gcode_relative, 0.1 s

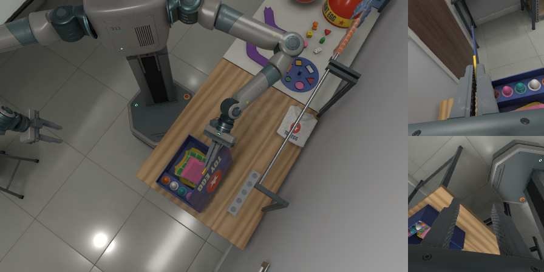R 419 -408 383, 0 34 -94, -100 1 0, 51. L 679 203 411, 70 -49 -52, -67 -70 -24, 4. Base. Camera 907 132 1586, -29 7 -95, 18 98 1

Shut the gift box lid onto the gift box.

T2 G91 G1 X-0.3 Y0.2 Z0.3 A0.0 B0.0 C0.0 S4.8
